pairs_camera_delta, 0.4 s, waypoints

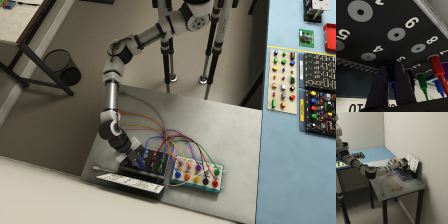R -119 227 884, 44 71 54, 74 -63 23, 11. Base. Camera 952, -5 -40 -92

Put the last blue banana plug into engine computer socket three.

position x=+1 y=+0 z=-1 rotation rx=-0.2 ry=+0.4 rz=-0.2 grip=+15 | base forward=+0 left=+0 turn_left=+0.0
